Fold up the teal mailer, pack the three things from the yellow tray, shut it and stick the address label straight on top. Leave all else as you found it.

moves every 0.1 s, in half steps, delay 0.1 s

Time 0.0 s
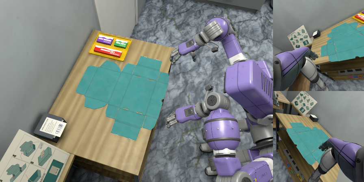C562 R558735425500600500400500491096t515488623i521606624m504606625r487607622e621733473 L547735343500600500600500509096t515512623i521394624m504394625r487393622e578698270

hold
R500496500 L500496500
R500484500e502486501 L500484500e489508504
R502470501e504470500 L502470501e483508508
R502456501e506456501 L502458501e483500510
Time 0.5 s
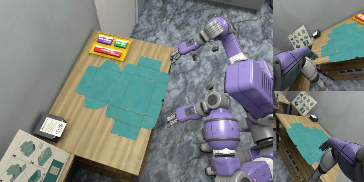C562 R558732425500600500400500491096t515488623i521606624m504606625r487607622e621730473 L547731343500600500600500509096t515512623i521394624m504394625r487393622e577699271

R500450500e507446499 L500448500499500502500e489488510
R500452500499500502500e506450501 L500452500e494482508
R501458498e506454501 L500456500e495478507
R500458500e506454501 L500460500e498476505
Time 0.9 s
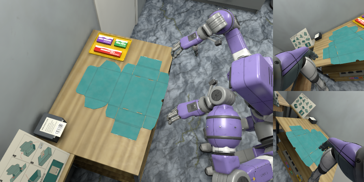C562 R559722425499600500400499491096t515488623i521606624m504606625r487607622e623719473 L547721343499600500600501509096t515512623i521394624m504394625r487393622e575696273

R500456500e507450499 L500458500e498476505
R500460500e506454501 L500462500e498476505
R500456500e509450500 L500456500e499472506
R500460500e509454500 L500460500e499474506
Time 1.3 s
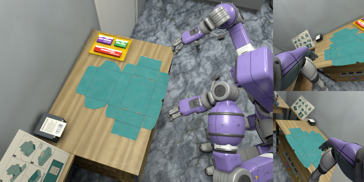C562 R558713425499600500400499491096t515488623i521606624m504606625r487607622e624709473 L547713343499600500600501509096t515512623i521394624m504394625r487393622e575690274

R500462500e509456500 L500462500e499478506
R500470500e506462501 L500468500e498482505
R500464500e508456501 L500464500e498478505
R500458500e511448500 L500460500e499476508
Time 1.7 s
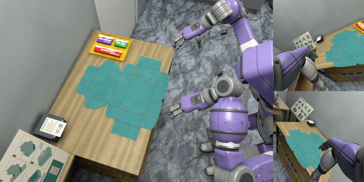C562 R559705425499600500400499491096t515488623i521606624m504606625r487607622e626700473 L547704343499600500600501509096t515512623i521394624m504394625r487393622e574686275

R498464499e511450500 L500466500e499482508
R498478499e508466501 L498480499501500498500e499492506
R497494501501500498500e504484502 Le498500504
L497502501
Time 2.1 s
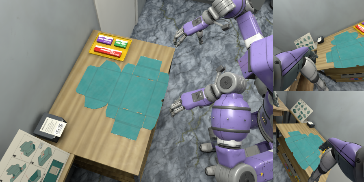C562 R558701425500600500400500491096t515488623i521606624m504606625r487607622e627692473 L547700343500600500600500509096t515512623i521394624m504394625r487393622e574684276

R500502500
hold
hold
B501500499
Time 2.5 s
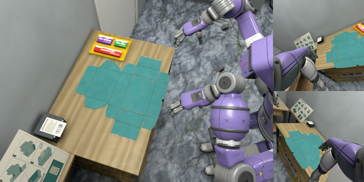C562 R558701425500600500400500491096t515488623i521606624m504606625r487607622e627692473 L546701343500600500600500509096t515512623i521394624m504394625r487393622e574684277

B505500491
B513501477
B523501461
B532500448
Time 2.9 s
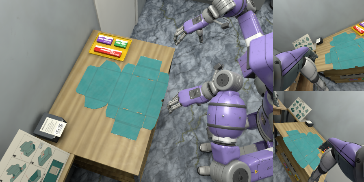C562 R559701430500600500400500497096t515488623i521606624m504606625r487607622e630692474 L542700349500600500600500503096t515512623i521394624m504394625r487393622e565684281

B539500437
B542500430
B545500424
B545499424
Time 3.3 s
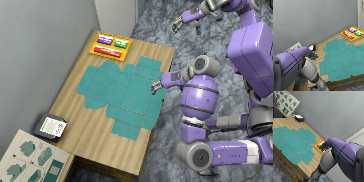C562 R559701447500600500401500517096t515488623i521606624m504606625r487607622e638693476 L527700371500600500599500483096t515512623i521394624m504394625r487393622e536684300

B543499428
B539499434
B534500442
B527500455
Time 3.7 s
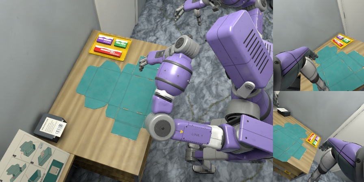C562 R563701466500600500407500537096t515488623i521606624m504606625r487607622e646693477 L516701398500600500593500463096t515512623i521394624m504394625r487393622e513684324

B518501470
L503498497 B508500485
hold
hold
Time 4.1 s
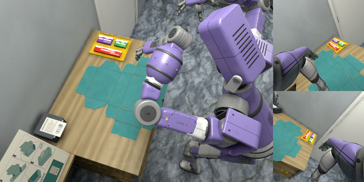C562 R565701469500600500409500541096t515488623i521606624m504606625r487607622e649692477 L515700403500600500591500459096t515512623i521394624m504394625r487393622e507684332

hold
hold
hold
hold
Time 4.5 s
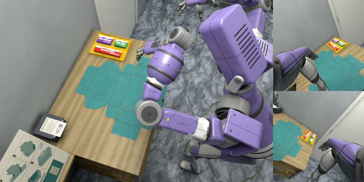C562 R565701469500600500409500541096t515488623i521606624m504606625r487607622e649692477 L515701403500600500591500459096t515512623i521394624m504394625r487393622e507684331

hold
L500500500
L496504498501502498500
L492512494501506494500
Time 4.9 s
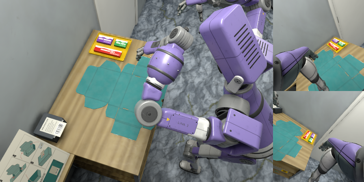C562 R565701469500600500409500541096t515488623i521606624m504606625r487607622e649692477 L515701403500600500591500459096t515512623i521394624m504394625r487393622e507684331

L488522488500512489500
L481532483499518487500e486552472
L473544477501522483500e486568463
L467554470502526481500e488576449
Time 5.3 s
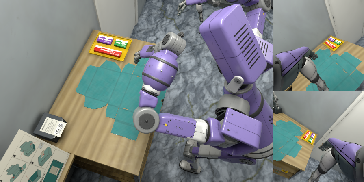C562 R565701469500600500409500541096t515488623i521606624m504606625r487607622e649692477 L512707400510600500585492449096t515512623i521394624m504394625r487393622e504694325

L465562460504528480500e493580436
L462570453507530484500e500590426
L461576445508530486500e510592419
L460580436509528489500e520588410
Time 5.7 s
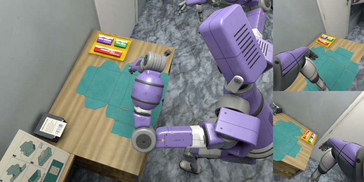C562 R565701469500600500409500541096t515488623i521606624m504606625r487607622e649693477 L504723389523597501569485430096t515512623i521394624m504394625r487393622e504711311

L461584426510528493500e533586401
L465582421509526500500e542574400
L467582416508524506500e551562400
L474580412505522509500e556548402
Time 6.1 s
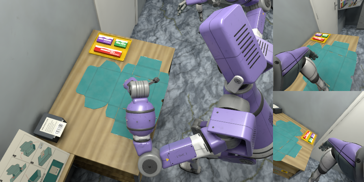C562 R565701469500600500409500541096t515488623i521606624m504606625r487607622e649693477 L497738374523597503557489419096t515512623i521394624m504394625r487393622e513727290

L479570414501522512500e558532410
L483564416500522515500e556518418
L488554423497520516500e552506427
L490546428495518517500e548498436
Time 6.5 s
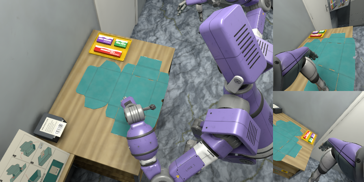C562 R565701469500600500409500541096t515488623i521606624m504606625r487607622e649693477 L493752357514599501545495411096t515512623i521394624m504394625r487393622e524732272

L493536438495516515500e543492447
L496528450494514513500e533488460
L497520462493512510500e525488469
L498514475494508508500e515490480
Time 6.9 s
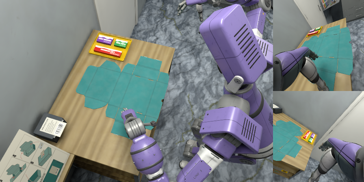C562 R565701469500600500409500541096t515488623i521606624m504606625r487607622e649692477 L492758346504600496536495407096t515512623i521394624m504394625r487393622e532730263

L499508487498504505500e509494489
L501502494499502502500
hold
hold
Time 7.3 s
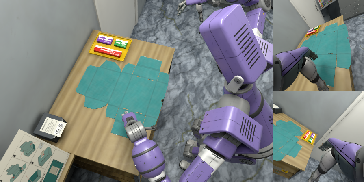C562 R565701469500600500409500541096t515488623i521606624m504606625r487607622e649692477 L491759344502600495534495406096t515512623i521394624m504394625r487393622e533729262

hold
Lt501500500i500499500
Lt520488503i501493497m500496500r500499500
Lt550458495i502483492m500486497r499491497
Lt557429477i504469479m500466488r498484493
Lt532413458i504471478m500467485r496471483
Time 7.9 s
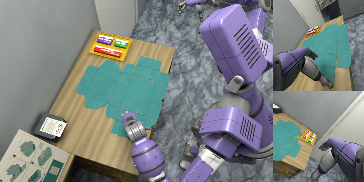C562 R565701469500600500409500541096t515488623i521606624m504606625r487607622e649692477 L491759344502600495534495406088t554486623i522383619m504383624r487387620e533729262

Lt492425457m500473483
Lt477455473i502491491m500486488r497482485
Li501495494m501493492
Lt492494496r499495494
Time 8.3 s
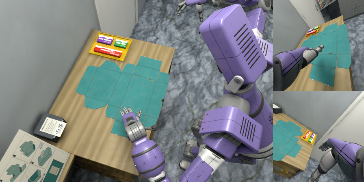C562 R565701469500600500409500541096t515488623i521606624m504606625r487607622e649692477 L491759344502600495534495406029t559399576i526361603m504348604r483357600e533729262

Rt501500500i500501500 Lt496497498i501496496
Rt520512503i501507497m500504500r500501500 Lt498498499i500499498m500499499r500499499
Rt550542495i502517492m500514497r499509497 Lt499500501
Rt558571477i504531479m500534488r498516493 Lt500500501i500499498
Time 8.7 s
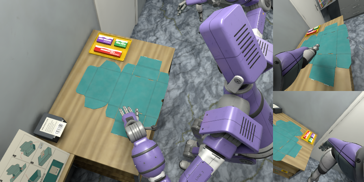C562 R565701469500600500409500541095t540502625i522612622m504612625r487610621e649692477 L491759344502600495534495406027t556396574i526362603m505347602r482355597e533729262

Rt532587458i504529478m500533485r496529483 Li501496495
Rt492576457m501526483
Rt477545474i502509491m501514488r497518485 Lt501500500
Ri501505494m500508492r499509491 Lt500500499i500495494
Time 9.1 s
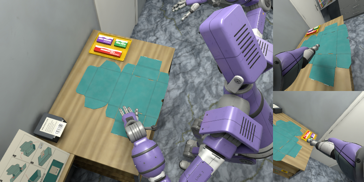C562 R565701469500600500409500541034t570593579i525637604m504648608r484637605e649692477 L491759344502600495534495406027t556396575i526361602m505347602r482355597e533729262

Rt490506498i501504495 Lt501500500i500496495
R498508495500496500500 L498506499504502500500t499500500
R489538480498482504500i500501498 L491532496518512504500
R479568462499468506500t501499500i501504495 L482560492532520507500
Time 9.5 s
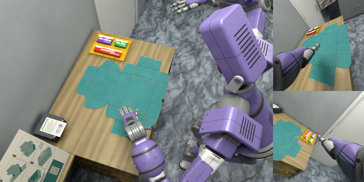C562 R565702468500600500408500539027t556604575i526639602m504653602r483644598e648696478 L491759344501600498533497406029t558397574i526359601m505347602r482355597e535729260

R471582452499462508500t501500500 L475574491537524510500t498499500
R468584453499460508500t500500499 L475576493533520510500
R467584455499460508500t499501500i500504495 L485574495519512506500
R465586456499460508500 L495566498
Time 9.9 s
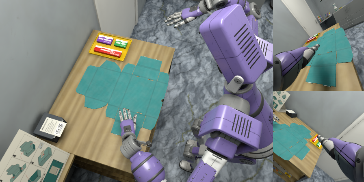C562 R559719459494600498401495512028t556604574i527640601m504653602r483644598e643716479 L486774343497598521518521404028t555396574i526360601m505347602r482355598e542736258

R461586454499460508500 L500554500
R460584456499462508500 L500540500
R457586455499460508500 L502524501
R454586456499460508500
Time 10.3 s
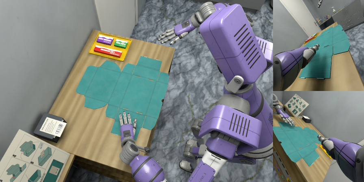C562 R551736450490599495402489484028t555604575i526641601m504653602r483644598e641728476 L486785343497597522517522404028t556396574i526360601m505347602r482355598e544740260

R450584456499460508500 L500500500
R448582455499462508500
R444584453498460510500
R444586453498460510500
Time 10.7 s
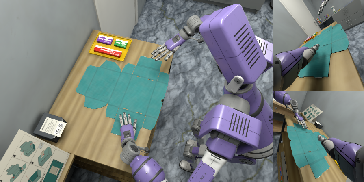C562 R540754440487599491411484457028t555604575i526641601m504653602r483644598e632740473 L486785343496598522517522404028t556396574i526360601m505347602r482355598e544740260

R443588455499460508500
R445588460499464508500
R457588468499474506500
R475580478500486504500
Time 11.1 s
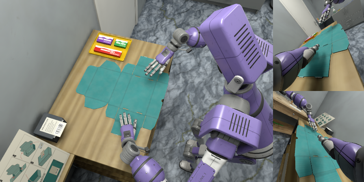C562 R528774430484598485428478434028t555604575i526641601m504653602r483644598e621751466 L486785343497598522517522404028t556396574i526360601m505347602r482355598e544740260

R490564489
R497544497
R500524500500500500500
R500508500
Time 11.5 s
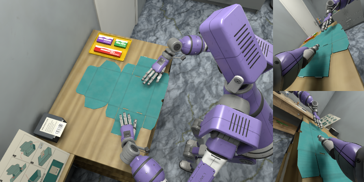C562 R527784428484597485430478432028t555604575i526641601m504653602r483644598e621755462 L486785343496598522517522404028t556396574i526360601m505347602r482355598e544740260

hold
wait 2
R500504500 L500504500
R500508500 L500510500
R500512500 L500512500
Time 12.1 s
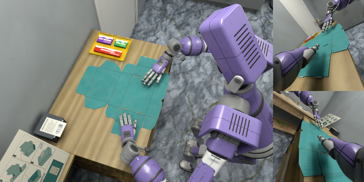C562 R526785428484597485430478432028t555604575i526641601m504653602r483644598e621755462 L486785343496598522517522404028t556396574i526360601m505347602r482355598e544740260

R500512500 L500512500
R500512500 L500510500
R500512500 L500510500
R500510500 L500510500
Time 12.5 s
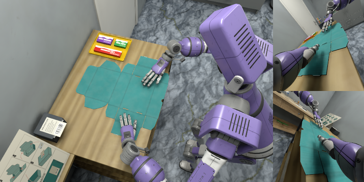C562 R526788429484597485430478432028t555604575i526641601m504653602r483644598e622756461 L486788343497597522517522404028t556396574i526360601m505347602r482355598e544741261

R500510500 L500512500
R500512500 L498512499
R500512500 L500512500
R500512500 L500510500
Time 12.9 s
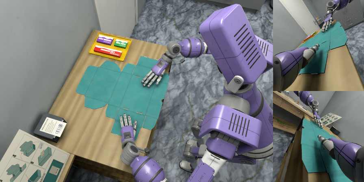C562 R526790429484597485430478432028t555604575i526641600m504653602r483644598e622757461 L486790343497597522517522404028t556396574i526359601m505347602r482355598e544743261

R502510501 L500512500i501497496
R502512501 L500514500i501497496
R500498500i501502496 L500498500
Li501498497m500501502
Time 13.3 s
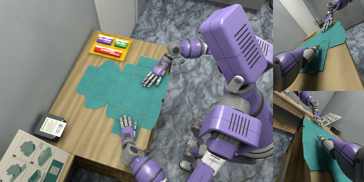C562 R527791429483597484430477432029t555604575i526643598m504654601r483644598e622757461 L486792343496597523517524404030t555396574i526357598m505346600r482355597e545743261

Ri501502496 L500496500i501498496
Ri500500499 Li500500499
Ri500502498 Li500497497m500499499
Ri500502497 Li500499498
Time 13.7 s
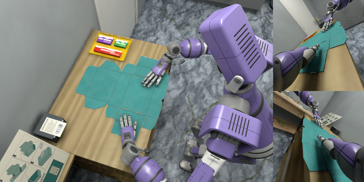C562 R527791429484597484430477432029t555604575i526642599m504653602r483644598e622757461 L486791343496597522517523404029t555396574i526358599m505346601r482355597e545743261

R500504500 L500504500i500498497m500500499
R500508500i500500499 L500508500i500502502m500500499
R500510500i500502498 L501510498i500498497m500501501
Ri500502497 L501508498
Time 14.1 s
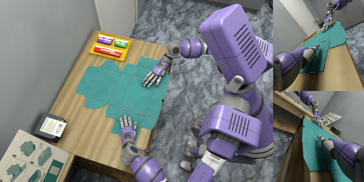C562 R527791429483597484430477432029t555604575i526642599m504654601r483644598e622757460 L486791343496597523517523404029t555396574i526358599m505345600r482355597e545743261

R512506497m501499502 L511506496i501498497
R533504490 L531504490i501499497
R551504483i501501498m501498503 L549504484i502499497
R558504482i502501497m501497503 L556504481498500499500i502499497
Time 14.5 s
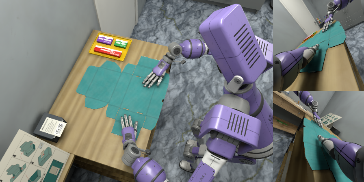C562 R532792427483597484430477433030t555604575i525643597m504655600r483645597e628756461 L491792342496597523517523404030t555396574i526357598m504345600r482355597e548741258

R556504481i502501497m501496504r499500500 L554504482i502499496
R556504483i502501497 L554504482
R558504482i502501496m502497503 L554504482i501499496m501502503
R556504483i502501495 L554502482i499501501m501504504
